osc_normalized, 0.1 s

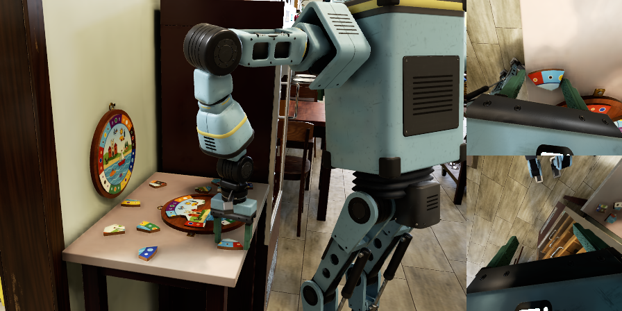R 286 -89 330, 0 0 -100, 0 100 0, 110. L 29 487 17, 0 0 -100, 82 57 0, 73. Base. Camera -816 1038 569, 80 -52 -30, -53 -85 4

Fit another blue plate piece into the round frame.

[0.000, 0.000, 0.000, 0.000, 0.000, 0.000, -1.00, 0.000, 0.000, 0.000, 0.000, 0.000, 0.000, -0.03, 0.000, 0.000, 0.000]
